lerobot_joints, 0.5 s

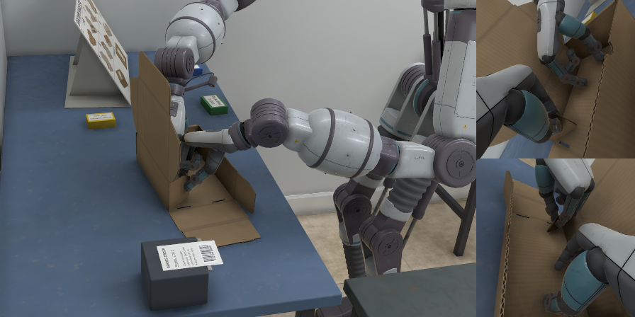R joints 69 25 -81 82 69 -45 -14, 683 84 23, 0 0 -100, 39 92 0, 30, tips 20 22 153, 22 91 154, 9 54 93. L joints 18 19 -6 105 35 -53 -39, 683 220 52, 42 7 -91, -70 66 -27, 0, tips 21 -50 152, 25 -66 155, 9 -56 78. Torso joints 543. Base. Camera 1014 1542 877, -28 -83 -49, -95 29 6
{"right_j1.pos": 69.2, "right_j2.pos": 24.6, "right_j3.pos": -80.7, "right_j4.pos": 82.2, "right_j5.pos": 69.1, "right_j6.pos": -44.7, "right_j7.pos": -13.7, "right_grip.pos": 25, "right_thumb_x.pos": 20.2, "right_thumb_y.pos": 22.0, "right_thumb_z.pos": 153.3, "right_index_x.pos": 21.9, "right_index_y.pos": 90.5, "right_index_z.pos": 154.1, "right_middle_x.pos": 8.8, "right_middle_y.pos": 53.9, "right_middle_z.pos": 93.0, "left_j1.pos": 17.6, "left_j2.pos": 19.4, "left_j3.pos": -5.8, "left_j4.pos": 105.3, "left_j5.pos": 35.0, "left_j6.pos": -53.0, "left_j7.pos": -39.5, "left_grip.pos": 0, "left_thumb_x.pos": 20.6, "left_thumb_y.pos": -49.9, "left_thumb_z.pos": 152.2, "left_index_x.pos": 24.9, "left_index_y.pos": -65.8, "left_index_z.pos": 154.8, "left_middle_x.pos": 8.7, "left_middle_y.pos": -55.8, "left_middle_z.pos": 78.2, "t1.pos": 542.5, "forward.pos": 0.0, "left.pos": 0.0, "turn_left.pos": 0.0}

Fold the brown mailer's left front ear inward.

{"right_j1.pos": 68.7, "right_j2.pos": 24.4, "right_j3.pos": -81.0, "right_j4.pos": 81.2, "right_j5.pos": 69.0, "right_j6.pos": -44.0, "right_j7.pos": -14.6, "right_grip.pos": 26, "right_thumb_x.pos": 23.2, "right_thumb_y.pos": 24.2, "right_thumb_z.pos": 153.3, "right_index_x.pos": 20.9, "right_index_y.pos": 98.1, "right_index_z.pos": 155.3, "right_middle_x.pos": 8.8, "right_middle_y.pos": 54.0, "right_middle_z.pos": 92.4, "left_j1.pos": 22.1, "left_j2.pos": 27.4, "left_j3.pos": -10.2, "left_j4.pos": 102.5, "left_j5.pos": 48.9, "left_j6.pos": -57.0, "left_j7.pos": -52.5, "left_grip.pos": 0, "left_thumb_x.pos": 20.6, "left_thumb_y.pos": -47.9, "left_thumb_z.pos": 152.2, "left_index_x.pos": 24.8, "left_index_y.pos": -68.1, "left_index_z.pos": 154.2, "left_middle_x.pos": 8.7, "left_middle_y.pos": -55.8, "left_middle_z.pos": 78.1, "t1.pos": 541.2, "forward.pos": 0.0, "left.pos": 0.1, "turn_left.pos": 0.0}
